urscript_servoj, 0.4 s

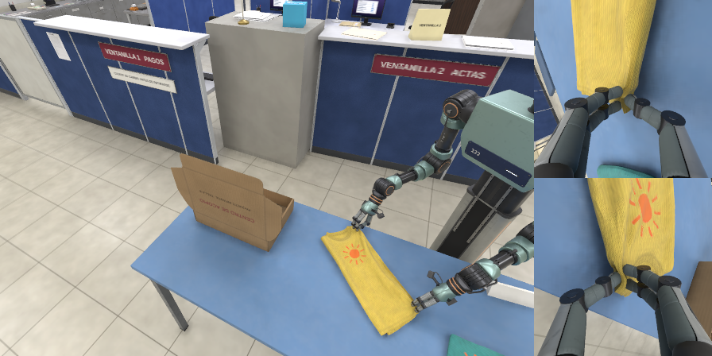R joints -13 2 102 14 -51 0, 481 -207 38, 60 17 -78, 80 -12 59, 2, tips 0 -11 143, 12 8 145, -12 8 145. L joints -8 -1 97 11 -51 -8, 513 194 37, 61 -16 -78, -79 1 -62, 2, tips 0 11 143, 12 -8 145, -12 -9 145. Torso joints 829. Base. Camera 1208 374 1122, -30 -68 -67, -91 42 -2
servoj([-0.2350, 0.0318, 1.7771, 0.2462, -0.8940, -0.0038]) # right
rq_move(252) # right
set_thumb([0.000, -0.011, 0.143]) # right
set_index([0.012, 0.008, 0.145]) # right
set_middle([-0.012, 0.008, 0.145]) # right
servoj([-0.1406, -0.0173, 1.6874, 0.1969, -0.8919, -0.1456]) # left
rq_move(251) # left
set_thumb([0.000, 0.011, 0.143]) # left
set_index([0.012, -0.008, 0.145]) # left
set_middle([-0.012, -0.009, 0.145]) # left
set_torso([0.829])
set_base([0.000, 0.000, 0.0000])

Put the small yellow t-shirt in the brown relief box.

servoj([-0.2576, 0.0369, 1.8028, 0.2492, -0.8962, -0.0007]) # right
rq_move(196) # right
set_thumb([0.000, -0.023, 0.145]) # right
set_index([0.012, 0.023, 0.147]) # right
set_middle([-0.012, 0.023, 0.147]) # right
servoj([-0.1653, -0.0148, 1.7171, 0.1983, -0.8973, -0.1444]) # left
rq_move(196) # left
set_thumb([0.000, 0.024, 0.146]) # left
set_index([0.012, -0.023, 0.147]) # left
set_middle([-0.012, -0.023, 0.147]) # left
set_base([0.000, 0.000, 0.0002])
